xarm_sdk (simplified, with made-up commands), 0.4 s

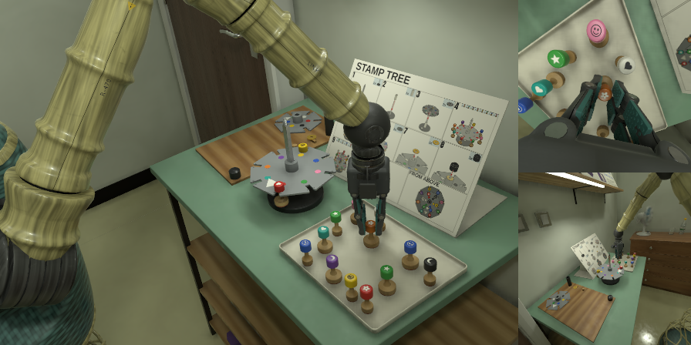R 666 -435 67, -1 0 -100, 57 -82 0, 21. Base. Camera -14 -983 779, 51 67 -54, 73 -67 -15
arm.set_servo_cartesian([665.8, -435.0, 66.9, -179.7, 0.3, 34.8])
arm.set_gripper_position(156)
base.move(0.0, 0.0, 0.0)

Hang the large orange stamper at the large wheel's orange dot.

arm.set_servo_cartesian([657.0, -411.4, 118.8, -179.9, 0.3, 34.8])
arm.set_gripper_position(0)
